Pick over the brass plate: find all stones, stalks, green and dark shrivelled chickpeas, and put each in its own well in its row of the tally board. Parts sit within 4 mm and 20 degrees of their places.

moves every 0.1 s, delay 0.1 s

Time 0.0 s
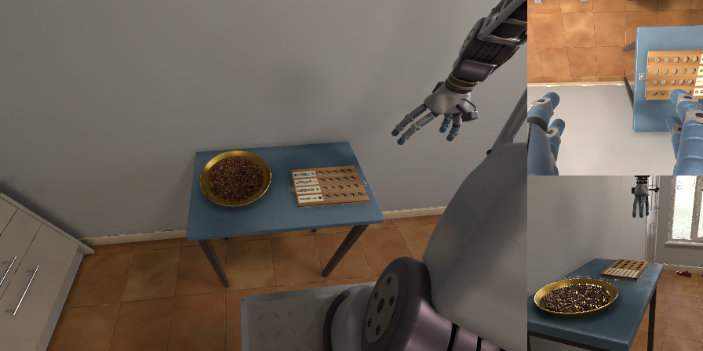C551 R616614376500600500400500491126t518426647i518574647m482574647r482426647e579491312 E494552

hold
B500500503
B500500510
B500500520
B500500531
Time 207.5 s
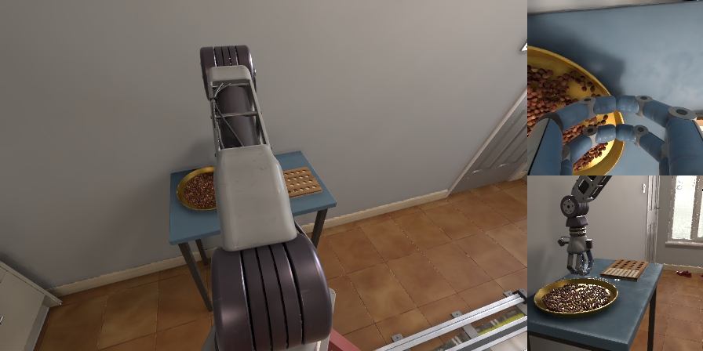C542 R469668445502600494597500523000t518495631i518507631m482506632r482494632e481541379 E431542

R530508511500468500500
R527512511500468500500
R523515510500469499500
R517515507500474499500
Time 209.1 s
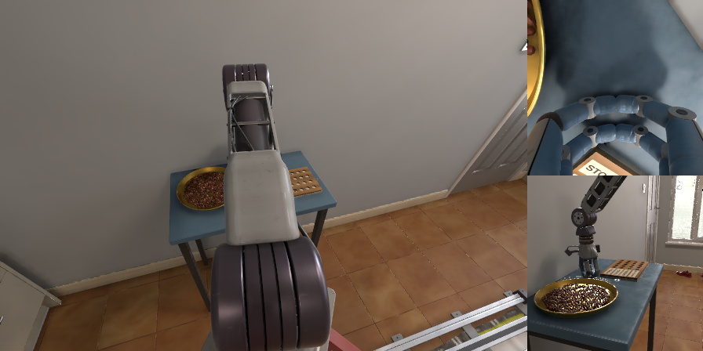C542 R487678452505600498548499588000t518495631i518507631m482506632r482494632e491551383 E431542

Rt500500499i500497499m500498498r500502498
Rt500496499i500502499m500502498r500497498
Rt500493500i500505500m500506499r500494499
hold
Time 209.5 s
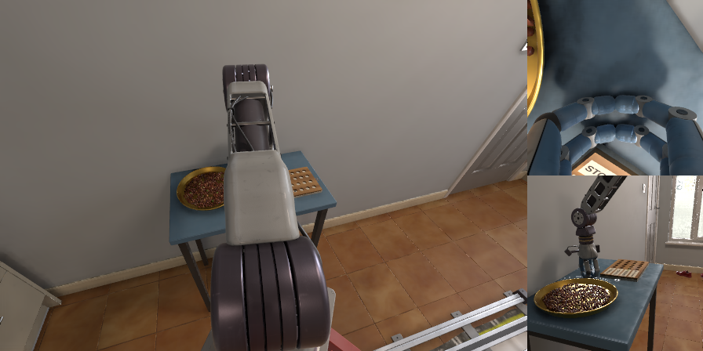C542 R487678452505600498548499588000t518493630i518507630m482507631r482493631e491552383 E431542

hold
Rt500498500i500503500
Rt500498500
Rt500498501
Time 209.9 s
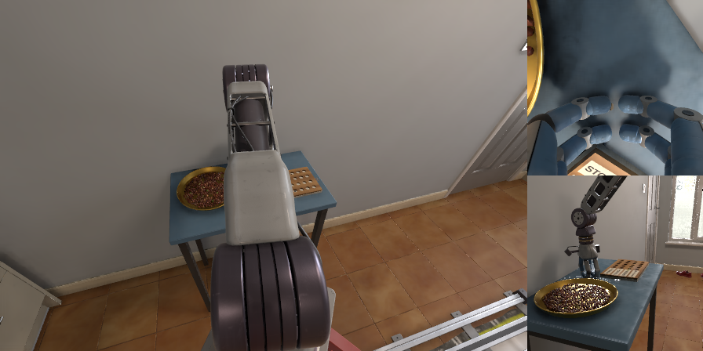C542 R487678452505600498548499588007t518488630i518511630m482512631r482488631e491552383 E431542

Rt500500501
Ri500500501
Ri500499500
hold
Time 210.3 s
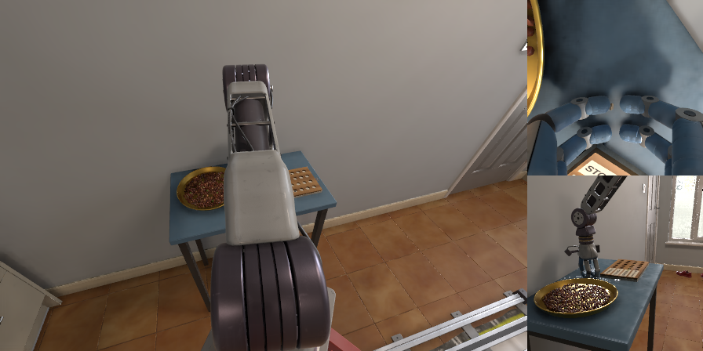C542 R487678452505600498548499588009t518488631i518513631m482512631r482488631e491552383 E431542

hold
hold
hold
hold
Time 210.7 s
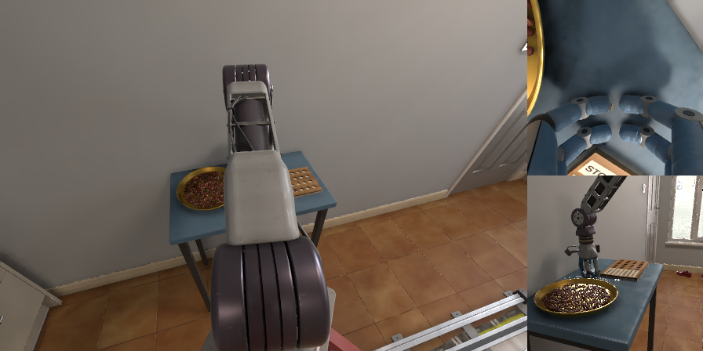C542 R487678452505600498548499588008t518488631i518512631m482512631r482488631e491552383 E431542

hold
hold
Rt500499500
hold
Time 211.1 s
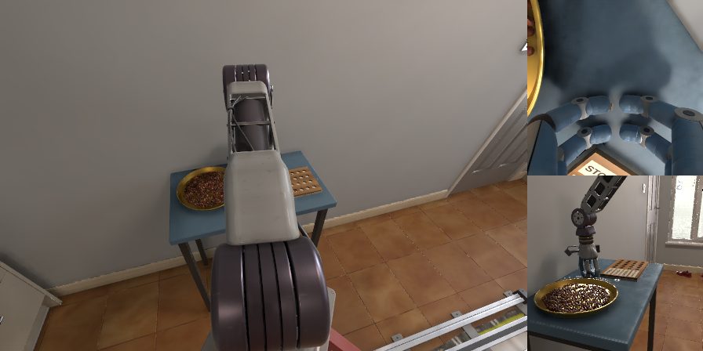C542 R487678452505600498548499588008t518488631i518512630m482512631r482488631e491552383 E431542

hold
hold
hold
Rt500500501
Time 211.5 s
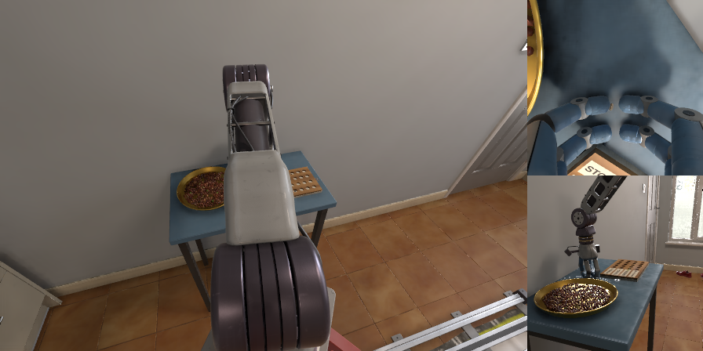C542 R487678452505600498548499588009t518488630i518512630m482512631r482488631e491552383 E431542

hold
hold
hold
hold
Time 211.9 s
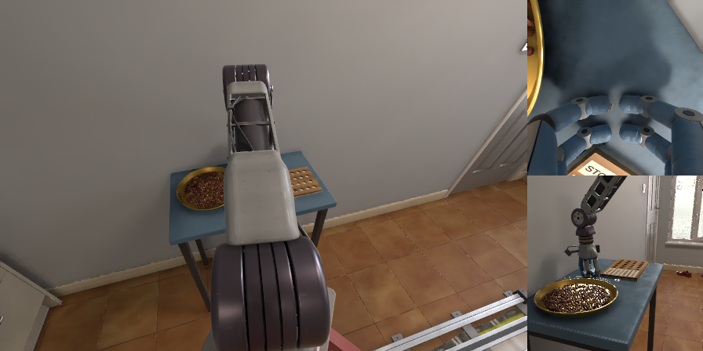C542 R487678452505600498548499588008t518488631i518512630m482512631r482488631e491552383 E431542

hold
hold
hold
hold
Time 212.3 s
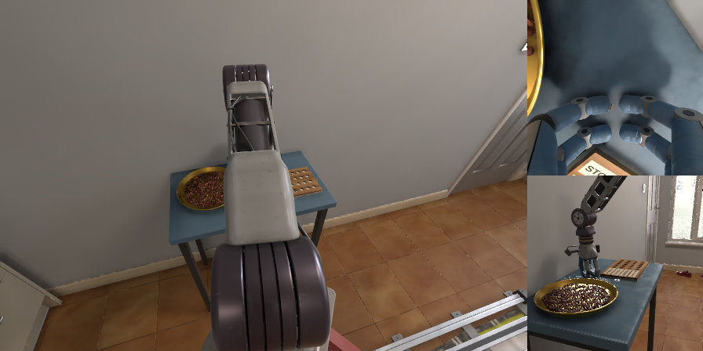C542 R487678452505600498548499588008t518488631i518512630m482512631r482488631e491552383 E431542

hold
hold
Rt500499501
hold
